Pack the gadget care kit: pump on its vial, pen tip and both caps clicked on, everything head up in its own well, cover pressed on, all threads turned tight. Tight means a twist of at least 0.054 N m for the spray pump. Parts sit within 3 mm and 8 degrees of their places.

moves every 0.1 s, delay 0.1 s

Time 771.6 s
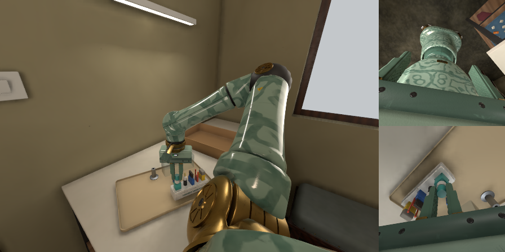C521 R486597367500600500400500503017e546508344 L452561226512599499515499599110e431502155 E419521

R500505500500500500500
hold
R501502500
R501500500
R500497500
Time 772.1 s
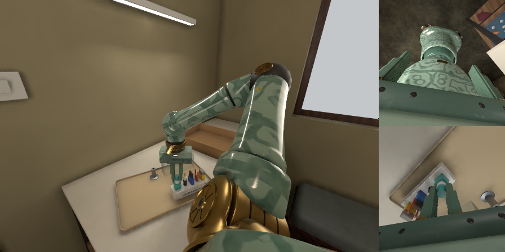C521 R486598367500600500400500503017e546508344 L452561226512599499515499599110e431502155 E419521

R500495500
hold
hold
hold
R500500500
R500501500
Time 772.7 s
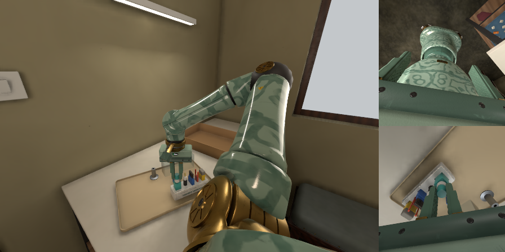C521 R486596366500600500400500503017e546507343 L452561226512599499515499599110e431502155 E419521

R501502500
R501502500
R500501500
R500500500500500500510
R500500500500500500507
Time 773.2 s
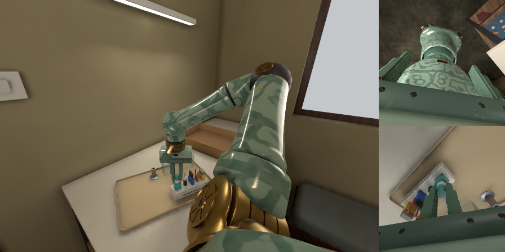C521 R486597367500600500400500503017e546508344 L452561226512599499515499599110e431502155 E419521

hold
hold
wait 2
R501492500
R501484501501499500503
R500479504500497500500
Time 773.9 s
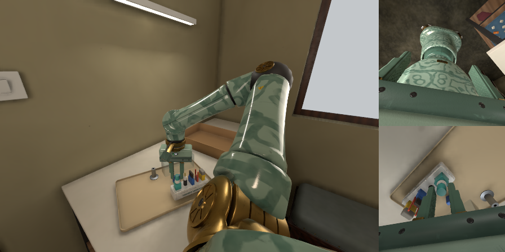C521 R486595367500600500400500503024e546507343 L452561226512599499515499599110e431502155 E419521

R499482510500494500509
R496500521500489500500e499515511
R495519530500483500507
R495531533499481500500
R496534530500484500500
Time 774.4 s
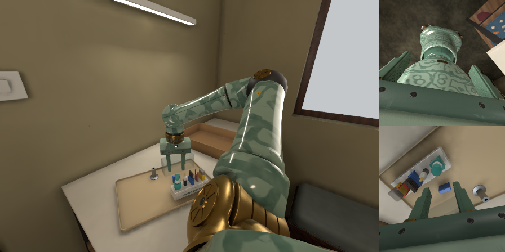C521 R485595377500600500402500483042e546512346 L452561226512599499515499599110e431502155 E419521

R497527520501489500500
R499518510501494500500
R500508503
R500502501
hold
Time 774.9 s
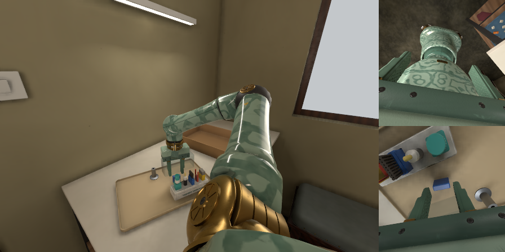C521 R484606384500600500405500469042e542521353 L452561226512599499515499599110e431502155 E419521

hold
R501503500
R501508500
R501513501
R500515501
R500512500
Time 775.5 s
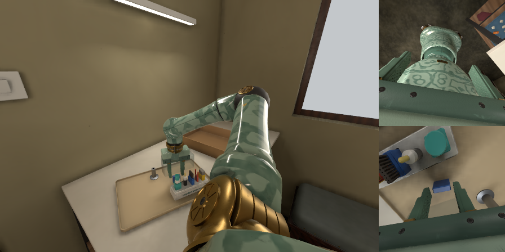C521 R484610385500600500405500469042e541522354 L452561226512599499515499599110e431502155 E419521

R501508500
R501504499
hold
hold
R500499500500500501482
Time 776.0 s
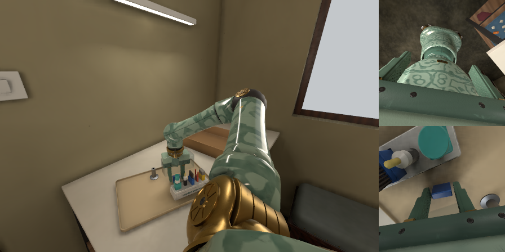C521 R484614385500600500405500469042e540524355 L452561226512599499515499599110e431502155 E419521

hold
hold
hold
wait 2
R502492499500503500500
R503482498500507499500e506492495
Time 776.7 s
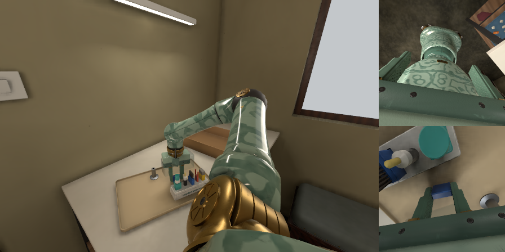C521 R484614385499600500405499469034e540524355 L452561226512599499515499599110e431502155 E419521

R507468496500514500500e510483489
R511458494500523500500e512473482
R515456492500531500500
R517462491499535500500
R517472490499537500500
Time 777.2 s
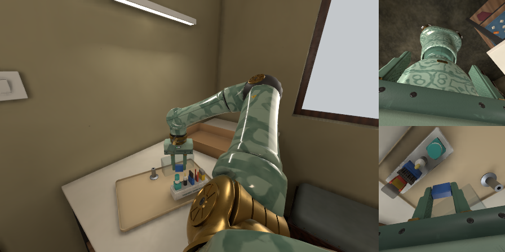C521 R488596382500600501400499503034e545512347 L452561226512599499515499599110e431502155 E419521

R517481490499537499500e507479480
R517487491500537500500e516494486
R517492491500536500500e522505489
R517499491500534500500e520508492
R514506492500531500500e511502493
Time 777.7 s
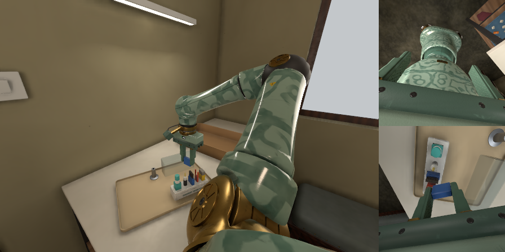C521 R497586377499600501425499566034e552505337 L452561226512599499515499599110e431502155 E419521

R509509494500522500500e503497495
R506508497500512499500e499498498
R503505498500505500500
hold
R501499500500500500500
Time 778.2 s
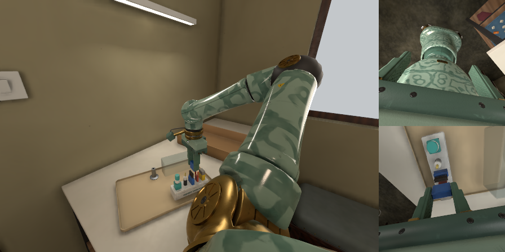C521 R502590374500600501453500588034e555505335 L452561226512599499515499599110e431502155 E419521

hold
R500500500
R499501499
R497502499499500500500
R496504498499500501500
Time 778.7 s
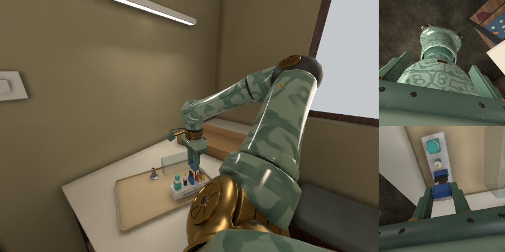C521 R502590374500600500453500588034e555505335 L452561226512599499515499599110e431502155 E419521

R496505498
R497506498
R499506499
R500505499
R500504500
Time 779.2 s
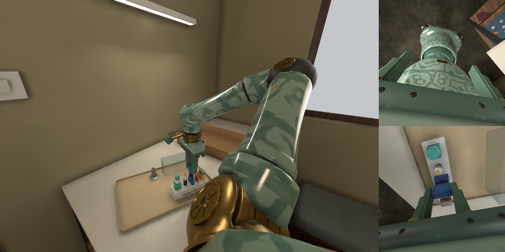C521 R500593374499600500453500588034e554506337 L452561226512599499515499599110e431502155 E419521

hold
hold
hold
R501503499
R501508499
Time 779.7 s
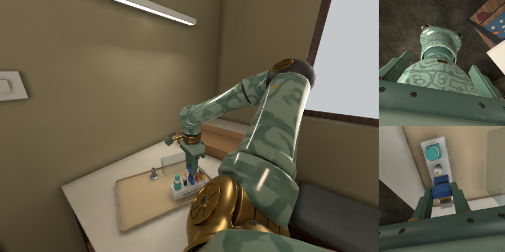C521 R500595374499600500453500588034e554506337 L452561226512599499515499599110e431502155 E419521

R500512500
R500513500
R500510500
R500506500
R500505500
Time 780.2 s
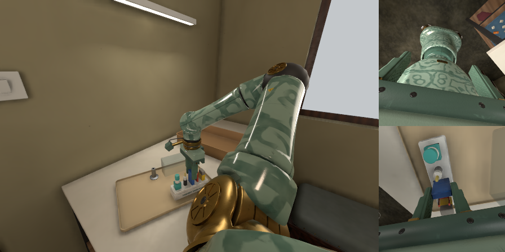C521 R500600374499600500453500588034e553508340 L452561226512599499515499599110e431502155 E419521

R500504500
R500502500
R500500500
R500497500
R500495500
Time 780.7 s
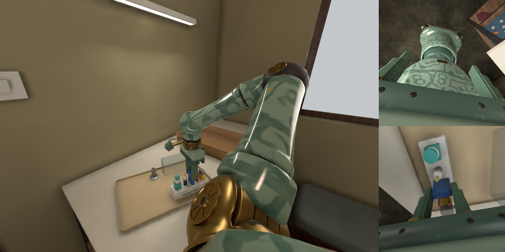C521 R500600374499600500453500588034e552508339 L452561226512599499515499599110e431502155 E419521

hold
hold
R501499500
Re504503500
hold
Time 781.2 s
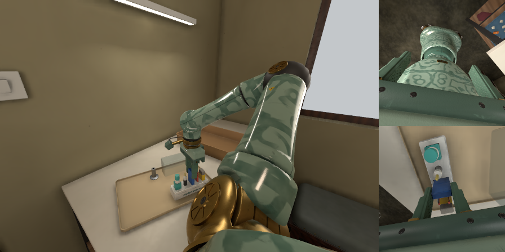C521 R500598374499600500453500588034e553507339 L452561226512599499515499599110e431502155 E419521

hold
hold
R500501500
hold
R500502500
R500502500
